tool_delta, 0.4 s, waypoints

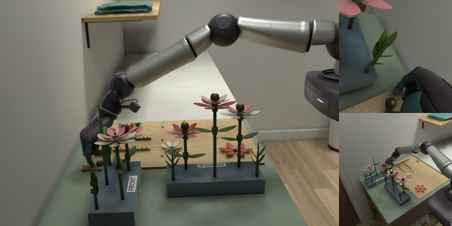R -233 508 1027, 0 100 0, -76 0 -65, 17, tips 15 24 124, 15 69 126, 6 43 74, -10 40 66, -22 39 60. Base. Camera 532, -1 33 94, 100 4 0

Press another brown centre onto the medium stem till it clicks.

R500500500500500500483t500511500i501488500m500500500l500500500
